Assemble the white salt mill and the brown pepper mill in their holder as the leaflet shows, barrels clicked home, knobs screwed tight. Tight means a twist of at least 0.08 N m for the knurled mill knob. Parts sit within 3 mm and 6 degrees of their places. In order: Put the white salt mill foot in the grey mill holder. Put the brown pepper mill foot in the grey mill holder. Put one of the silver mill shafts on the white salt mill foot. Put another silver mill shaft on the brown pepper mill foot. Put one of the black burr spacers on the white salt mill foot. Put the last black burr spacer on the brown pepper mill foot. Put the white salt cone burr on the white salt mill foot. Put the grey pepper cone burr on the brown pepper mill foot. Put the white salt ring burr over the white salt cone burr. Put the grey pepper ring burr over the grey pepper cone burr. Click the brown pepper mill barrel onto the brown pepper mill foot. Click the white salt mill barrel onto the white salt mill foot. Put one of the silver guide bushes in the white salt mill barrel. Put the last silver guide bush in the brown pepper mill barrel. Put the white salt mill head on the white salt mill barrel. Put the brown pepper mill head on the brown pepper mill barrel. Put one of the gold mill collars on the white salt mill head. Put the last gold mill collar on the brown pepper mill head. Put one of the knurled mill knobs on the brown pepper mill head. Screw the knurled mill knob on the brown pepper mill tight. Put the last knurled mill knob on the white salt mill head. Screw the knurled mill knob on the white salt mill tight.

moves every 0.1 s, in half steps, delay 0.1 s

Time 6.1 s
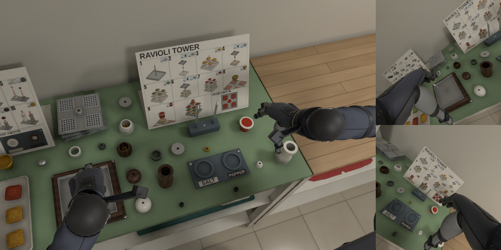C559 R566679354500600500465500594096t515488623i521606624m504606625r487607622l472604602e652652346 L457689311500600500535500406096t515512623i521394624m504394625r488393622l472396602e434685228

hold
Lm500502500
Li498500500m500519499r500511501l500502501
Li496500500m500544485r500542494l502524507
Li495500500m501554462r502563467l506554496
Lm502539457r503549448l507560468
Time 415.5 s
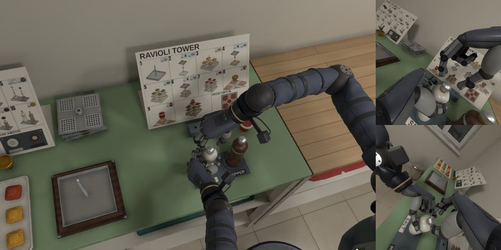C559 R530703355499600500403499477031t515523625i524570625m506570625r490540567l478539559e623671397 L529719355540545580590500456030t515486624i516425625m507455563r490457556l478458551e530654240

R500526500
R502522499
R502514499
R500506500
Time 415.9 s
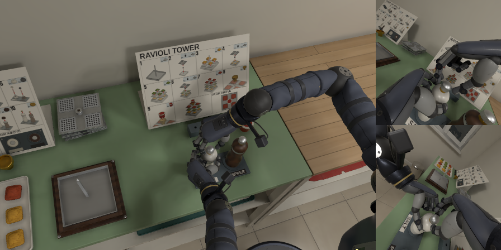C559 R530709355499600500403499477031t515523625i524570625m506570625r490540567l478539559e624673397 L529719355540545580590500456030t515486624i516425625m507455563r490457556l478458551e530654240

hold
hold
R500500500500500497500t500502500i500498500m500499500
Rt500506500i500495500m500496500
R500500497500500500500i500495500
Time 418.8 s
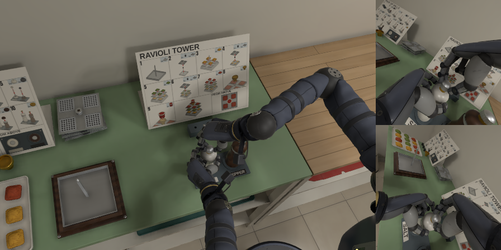C559 R530709355500600500409500541016t510531624i524561625m506563624r490543556l478542551e616673395 L529719355540545580589500455029t515484624i516424626m507455563r490457556l478458551e530655240

Rt505510498i499496499m500496499
Rt500499500i500501500m500501500
Rt500498500i500502500m500502500
Rt500498500i500503500m500503500
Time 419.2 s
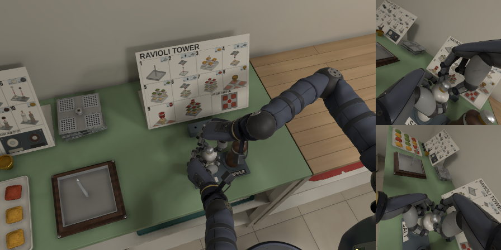C559 R530709355500600500409500541019t510529624i525563625m506564625r490543556l478542551e616673395 L529719355540545580589500455029t515484624i516424626m507455563r490457556l478458551e530655240

Rt500497500i500503500m500504500
Rt500497500i500503500m500502500
Rm500501500
Rt502498500i500502500m500501500r500500503l500500502
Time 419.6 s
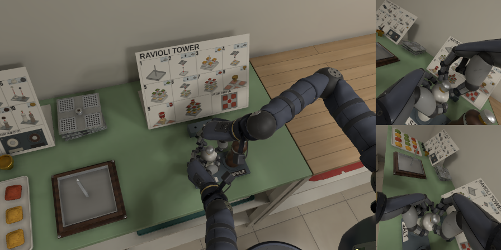C559 R530709355500600500409500541026t510526624i525566625m506567625r490543556l478542551e615673395 L529719355540545580590500456029t516484624i516424625m507455563r490457556l478458551e530654240

Rt504499500i499502500r500498506l501498505
Rr500499504l501497504
Rt503500500r500498505l501498504
Rm500501500r500499504l500500503
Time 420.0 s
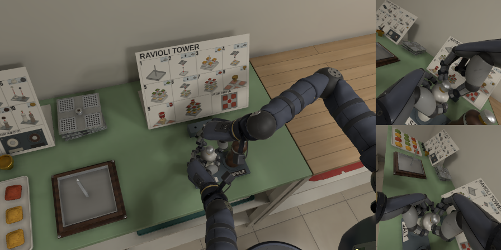C559 R530709355500600500409500541029t513525624i524568625m506568625r490542561l479540555e615673395 L529719355540545580590500456029t516484624i516424625m507455563r490457556l478458551e530654240

Rr500498503l500500503
Rm500501501r500500502
Rr500500502
Rl500500501
hold
R500500500500490500500
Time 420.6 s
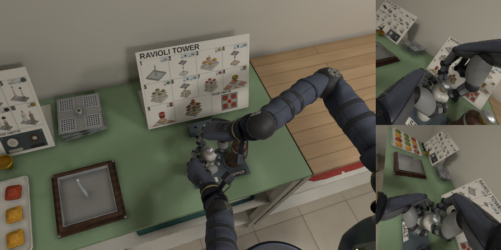C559 R530709355500600500409500541029t514525624i524569625m506569625r490540566l478539559e615673395 L529719355540545580590500456029t516484624i516424625m507455563r490457556l478458551e530654240

R500500500500476500500
R500500500500468500500
R502500499500466500500
R502500499500464500500
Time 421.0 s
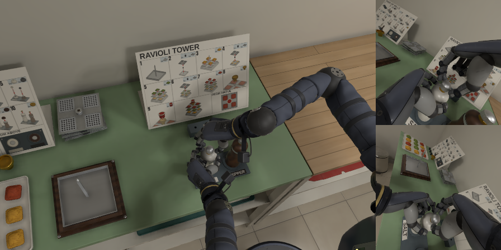C559 R530709355500600500404500527029t514525624i524569625m506569626r490540566l478539560e618673396 L529719355540545580590500456029t516484624i516424625m507455563r490457556l478458551e530654240

R500500500500464500500
R500498500500466500500
R499498498498466501500
R499500498498464501500
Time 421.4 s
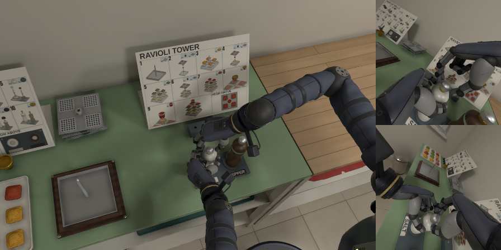C559 R530709355500600501400500501029t514525624i524569625m506569626r490540566l478539560e622673397 L529719355540545580590500456029t516484624i516424625m507455563r490457556l478458551e530654240

R500500500500466500500
R500500500500476500500 Lt501484497i501519496
hold
hold
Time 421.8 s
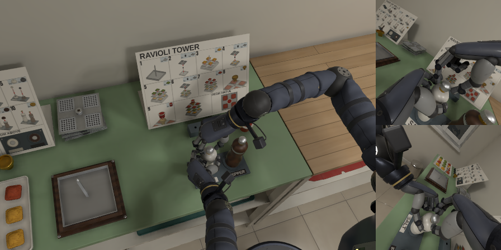C559 R530709355500600500402500478029t514525624i524569625m506569626r490540566l478539560e623674397 L529719355540545580590500456030t516484624i515424625m507455563r490457556l478458551e530654240

Rt501501500i500499500m500498500
Rt501504500i500496500m500495500
Ri500496500m500495500
Rt500504500i500496500m500494500
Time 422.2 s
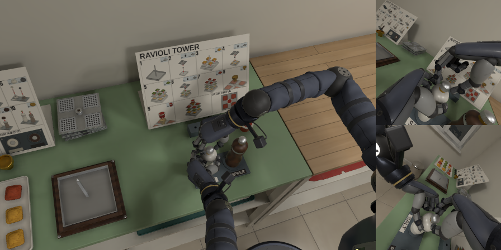C559 R530709355500600500403500477026t515526624i524567625m506567626r490540566l478539560e623674397 L529719355540545580590500456030t516485624i514425625m507455563r490457556l478458551e530654240

Rt500498500i500496500
Rt500503500i500499500m500498499
Rt501514496i499495498m500495497r500500498l501500498
Rt502524492i499491496m499491495r500500497
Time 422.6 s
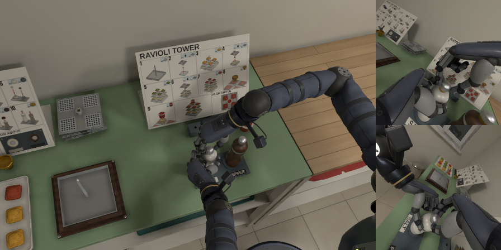C559 R530709355500600500403500477021t515526624i524563625m506562626r490540566l478539560e624674397 L529719355540545580590500456030t516485624i514425625m507455563r490457556l478458551e530654240

Rt503525491i498489496m499490495r500500497l501500497
Rt503525491i498488496m499489495r500500497 Lt500483498
Ri498487496m500489496r500500497l501500498
Rr500500497l500500498
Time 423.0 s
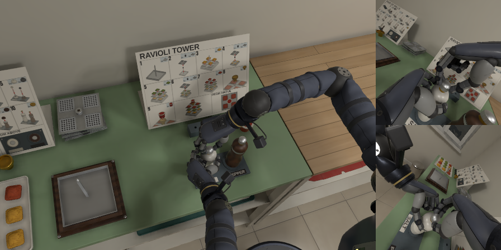C559 R530709355500600500403500477016t515530623i523563625m505561624r490540563l479540557e624674397 L529719355540545580590500456030t515484624i514424625m507455563r490457556l478458551e530654240

Rm500490496r500500497l500500498
R500498500500510500500
R500498500500526500500r500501497l500501498
R500498497500534500500e490494498
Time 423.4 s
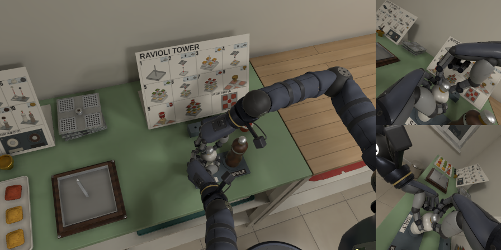C559 R530709355500600500402500480016t515530624i524563625m506560625r490540559l479540554e624674397 L529719355540545580590500456030t515485624i514424625m507455563r490457556l478458551e530654240

R500498497500536500500
R499498498500538500500r499501499l500501498
R500498500500538500500
R500498500500538500500
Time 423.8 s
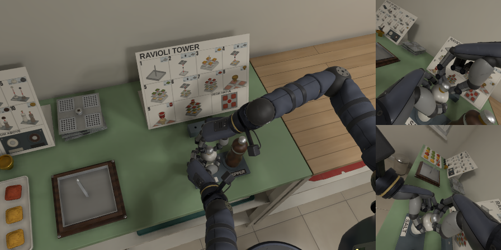C559 R530709355500600500400500507016t513530624i524562625m506561625r490541557l478541552e621673397 L529719355540545580590500456030t514484624i515424625m507455563r490457556l478458551e530654240

R500498500502538499500t508525491i498489496r500501499
R500498500502534499500
R499498498500530500500e481494495
R500498500500520500500t511524491r500501499
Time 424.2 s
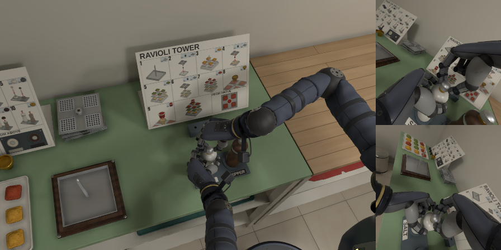C559 R530709355500600500406500533015t510531623i525561625m506561625r490542556l478541551e617673396 L529719355540545580589500455029t514484624i515424625m507455563r490457556l478458551e530654240

hold
Rt511523492
R500498500500502500500
hold
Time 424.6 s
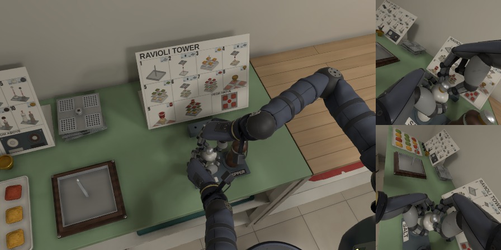C559 R530709355500600500409500541015t511530623i525561625m506561625r490543556l478541551e615673395 L529719355540545580589500455029t514484624i515424625m507455563r490457556l478458551e530654240

Rt512523492m500491496
Rt511521493i497490497m500492497
Rt505510498i499496499m500496499
Rt499500500i500500499m499500500
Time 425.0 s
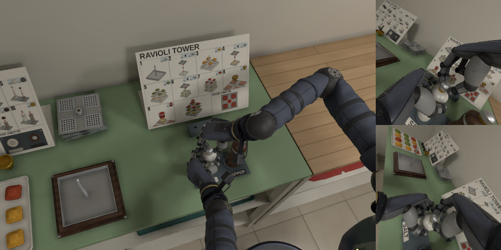C559 R530709355500600500409500541016t512530624i524562625m506560625r490543556l478541551e615673395 L529719355540545580589500455029t514484624i515424625m507455563r490457556l478458551e530654240

Rt499498500i500501500m500502500
Rt500498500i500503500m500504500
Rt500497500i500504500m500505500
Rt502497500i500504500m500506500r500499502l500499502
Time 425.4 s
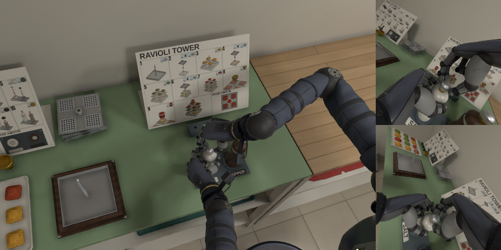C559 R530709355500600500409500542022t511527624i525565625m506563625r490543556l478541551e615673395 L529719355540545580590500455029t514484624i515425625m507455563r490457556l478458551e530654240

Rt503497500i499503500r500498506l501498505
Rt503499500r500499505l500499504
Rr500499503l501498503
Rt501500500m500501500r500498503l500499504
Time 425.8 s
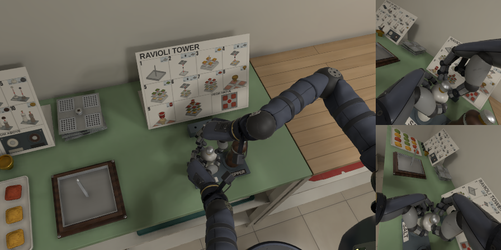C559 R530709355500600500409500542029t514524624i524568625m506568625r490541561l478540555e615673395 L529719355540545580590500456029t514484624i515425625m507455563r490457556l478458551e530654240

Rr500498504
Rl500501503
Rr500500502
Rr500501501l501500501
Rr500501501
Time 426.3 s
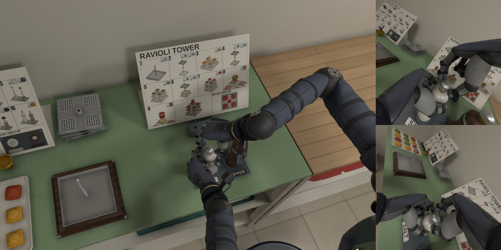C559 R530709355500600500409500542029t514524624i524568625m506569625r490540565l479539560e615673395 L529719355540545580590500456030t514484624i515425625m507455563r490457556l478458551e530654240

L500500500
L501500502
L501500504
L501500504
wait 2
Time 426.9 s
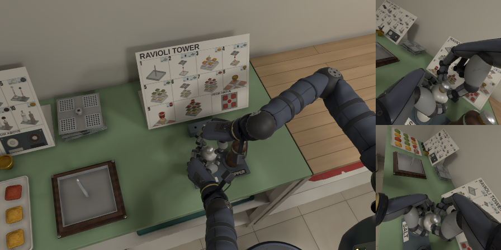C559 R530709355500600500409500542029t514524624i524568625m506569625r490540566l479539560e615673395 L529719355540545580590500456030t514485624i514425625m507455563r490457556l478458551e530654241

R501500502 L503500503e499506498
R501500504 Le497510497
L500498503
hold
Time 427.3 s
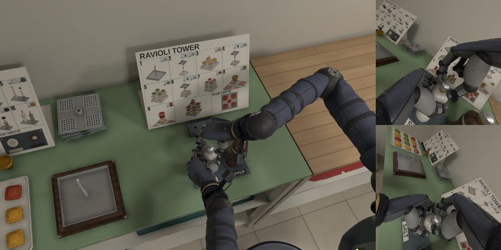C559 R530709355500600500409500542029t514524624i524568625m506569625r490540566l479539560e616673395 L530719356540545580590500456030t514485624i514425625m507455563r490457556l478458551e530655241

L501500502t503483497
hold
hold
hold
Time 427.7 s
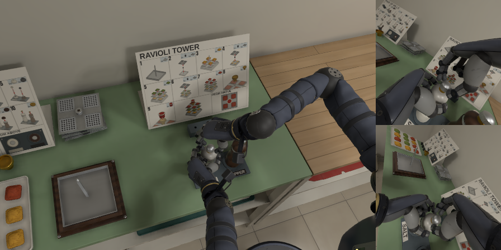C559 R530709355500600500409500542029t514524624i524568625m506569625r490540566l479539560e616673395 L530719356540545580590500456030t515485624i514425625m507455563r490457556l478458551e530656241

hold
Rt501497500i500504500m500504500 Lt500491499i501509499
Lt499500500i500501500
Lt500501500i500499500
Lt500502500i500497500
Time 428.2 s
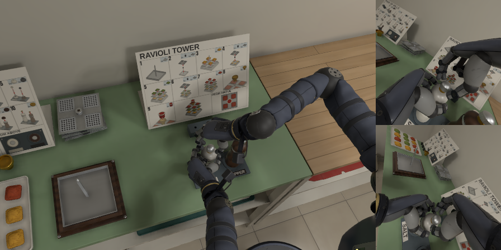C559 R530709355500600500409500542035t515522624i524572625m506573625r490540566l479539560e616673395 L530719356540545580590500456032t514486624i514424625m507455563r490457556l478458551e530656241

Lt501503500i500496500
Lt501508500i500491500m500501503r500501502l500500501
Li500491500m500501506r500502504l500501504
Li501494500r500501503l500501503
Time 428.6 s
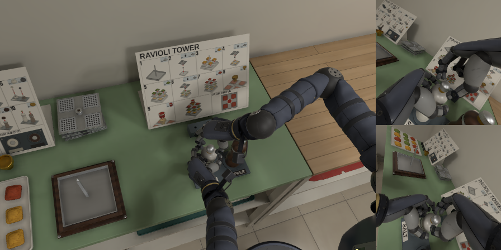C559 R530709355500600500409500542036t515522624i524572625m506573625r490540566l479539560e616673395 L530719356540545580590500456040t515492624i514417625m507455564r490458557l478459552e530656241

Lt500501500m500500506r500501506l501502505
Lm500500503
Lm500500503r500501505l500500502
Lm499500504r500500502l500500502
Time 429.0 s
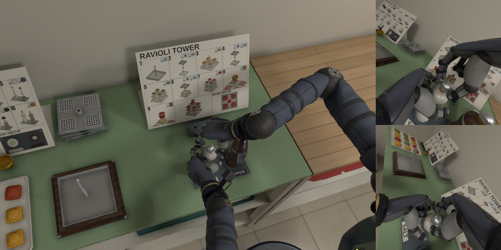C559 R530709355500600500409500542036t515522624i524572625m506573625r490540566l479539560e616673395 L530719356540545580590500456045t515494624i515413625m507456570r490459564l478461558e530656241

R503494503 L498500494m499500505r500500502
R506484511 L493500485m499500505
R509470521 L486496473m500500504l501500501
R513460528 L481492461m501500500
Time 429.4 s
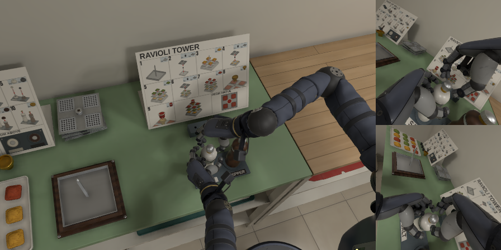C559 R531707357500600500409500542036t515522624i524572625m506573625r490540566l479539560e616672395 L529719354540545580590500456044t515494624i515413625m506456576r490460566l478461559e529656239

R520450538 L478482454m501500498
R527440545 L477470449
R538440549 L479462442
R551448549 L483458432
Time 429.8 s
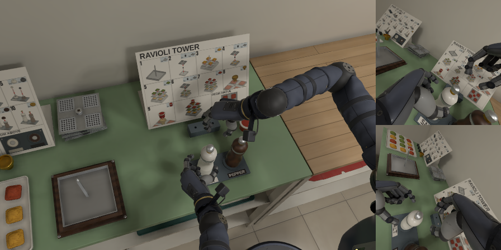C559 R535695366500600500409500542036t515521624i524572625m506573625r490540566l479539560e623669397 L524714344539545580590500456044t515494624i515413625m507456575r490460566l479461560e527653229

R554458544 L487460425
R545466533 L494464427
R529478520 L498472437
R512492508 L496480451
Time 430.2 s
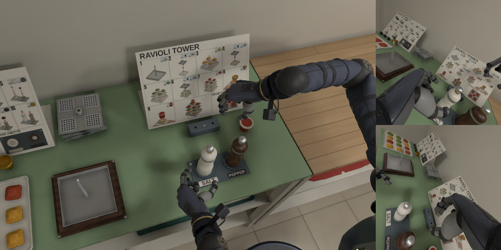C559 R546687374500600500409500542036t515521624i524572625m506573625r490540566l479539560e635666399 L522706328539545580590500456044t515494624i515413625m507456575r490460566l479461560e526646213

L497488468
hold
hold
hold
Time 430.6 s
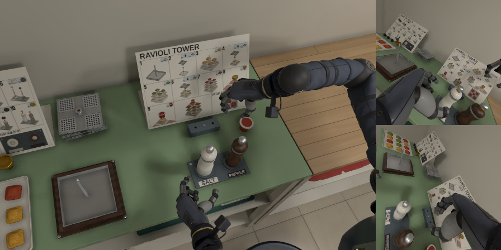C559 R546686375500600500409500542036t515521624i524572625m506573625r490540566l479539560e637666399 L521704322540545580590500456044t515494624i515413625m507456575r490460566l479461560e526643205

hold
hold
hold
hold
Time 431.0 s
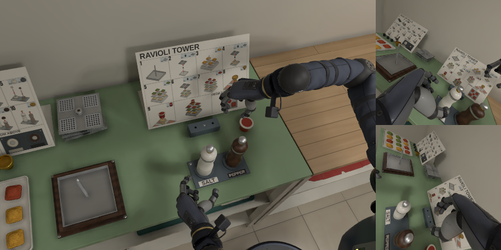C559 R546686375500600500409500542036t515521624i524572625m506573625r490540566l479539560e637666399 L521704323540545580590500456044t515494624i515413625m507456575r490460566l479461560e526643205

hold
hold
hold
hold
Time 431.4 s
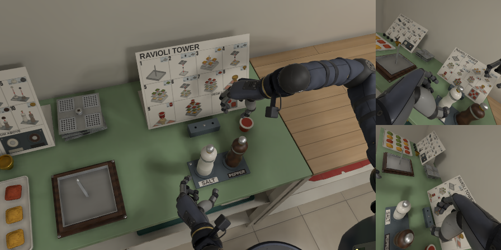C559 R546686375500600500409500542036t515521624i524572625m506573625r490540566l479539560e637666399 L521704323540545580590500456044t515494624i515413625m507456575r490460566l479461560e526644206

done
